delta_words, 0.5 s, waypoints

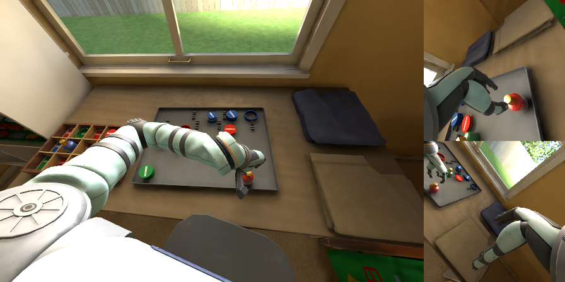R 413 206 9, 0 100 -1, -7 1 100, 81, tips 13 -10 103, 18 89 104, 3 90 105. L 99 441 179, 0 100 0, -88 0 -48, 20, tips 13 -17 104, 13 -62 105, 5 -36 62. Camera 547, -5 83 55, 100 6 0

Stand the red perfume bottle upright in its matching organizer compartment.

R right 0 L right 1 down 43 away 1 close 1t500500500i500499500m500500500
